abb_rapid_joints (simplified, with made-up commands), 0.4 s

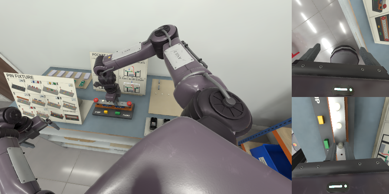R joints 95 41 -117 86 -66 5 101, 524 -255 89, 0 0 -100, 55 -84 0, 22. L joints 40 -8 2 62 -34 -104 37, 621 128 106, 0 0 -100, 0 -100 0, 110. Torso joints 776. Base. Head -49 52. Camera 106 -59 680, 40 -47 -79, -76 -65 0
T_ROB_R: MoveAbsJ [94.6,41.5,-116.9,85.8,-66.4,4.9,101.2], v10, fine, tool0;
T_ROB_R: g_MoveTo 21.9;
T_ROB_L: MoveAbsJ [39.7,-8.1,2.4,62.1,-34.3,-104.1,36.8], v10, fine, tool0;
T_ROB_L: g_MoveTo 110.0;
Set_torso [776.3];
Set_base [0.0,0.0,0.0];
Set_head [-49.5,51.7];

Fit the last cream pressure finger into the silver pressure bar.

T_ROB_R: MoveAbsJ [96.1,43.3,-116.5,87.8,-67.8,5.1,101.2], v20, fine, tool0;
T_ROB_L: MoveAbsJ [39.6,-8.2,2.4,62.3,-34.3,-104.1,36.8], v10, fine, tool0;
Set_base [0.1,0.0,0.0];
